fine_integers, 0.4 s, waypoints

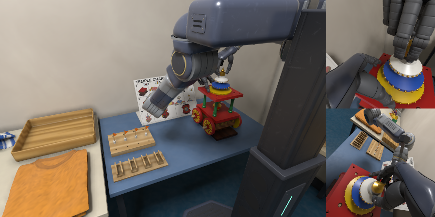R 414 -170 318, 0 0 -100, 12 99 0, 39, tips 15 20 124, 24 74 126, 6 74 125, -10 41 66, -22 40 59. L 454 -134 225, -43 -48 -76, -67 73 -8, 96, tips 17 10 122, 24 -104 125, 6 -106 126, -10 -40 66, -22 -39 60. Base. Camera -343 458 625, 82 -30 -49, -35 -94 -2
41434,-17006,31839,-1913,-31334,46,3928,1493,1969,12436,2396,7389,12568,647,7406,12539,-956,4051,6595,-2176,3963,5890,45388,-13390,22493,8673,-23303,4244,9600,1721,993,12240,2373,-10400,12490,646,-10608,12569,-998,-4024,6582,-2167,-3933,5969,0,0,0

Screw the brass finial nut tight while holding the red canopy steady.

41614,-16980,31855,10082,-29720,-53,4005,1534,1982,12421,2393,7384,12570,646,7411,12535,-961,4019,6534,-2077,3862,5986,45225,-13377,21819,8673,-23343,3904,9600,1262,807,12256,2383,-10547,12354,383,-10247,12627,-1003,-4020,6550,-2157,-3868,5989,4,-55,-2
